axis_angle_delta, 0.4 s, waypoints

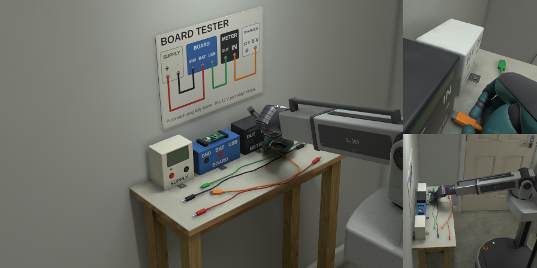R 724 -216 3, 44 3 -90, -9 -99 -7, 0, tips 18 36 104, 19 59 104, 7 34 77, -8 30 70, -17 31 62. Base. Camera -550 1185 1041, 67 -58 -46, -67 -74 -4

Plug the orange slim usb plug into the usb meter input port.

position: 0.5 -0.1 -0.3; thumb: 0.0 0.1 -0.1; index: 0.0 -0.3 -0.2; middle: 0.0 0.0 0.0; ring: 0.0 0.0 -0.1; little: 0.1 0.0 0.1
base: 0.0 0.0 0.0
